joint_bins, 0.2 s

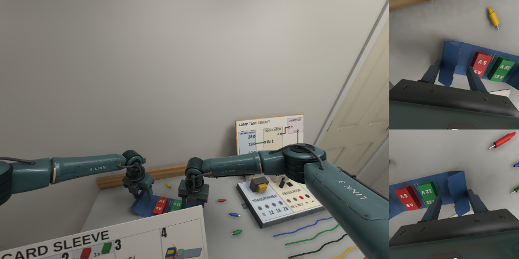R joints 81 20 -105 91 -99 70 -89, 447 -41 61, 1 4 -100, -30 -95 -5, 62. L joints 87 31 -112 80 -87 65 -149, 515 174 61, -1 -3 -100, -30 -95 3, 62. Torso joints 487. Base. Camera 119 -11 593, 88 -10 -46, -11 -99 0

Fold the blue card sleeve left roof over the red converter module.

130 123 131 124 131 131 128 142 131 126 129 133 128 130 135 142 128 128 128 128
